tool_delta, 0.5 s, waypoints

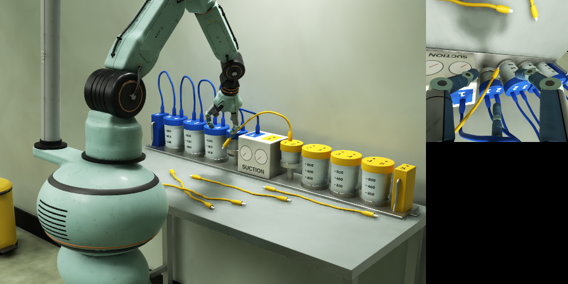R 45 498 1990, -7 90 44, -50 -41 76, 80, tips 0 -45 147, 39 22 146, -47 27 145. Base. Camera 676, 0 27 96, 100 0 0

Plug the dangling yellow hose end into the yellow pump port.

R495501490500500500494t500500500i500500500m509495502 B500500500
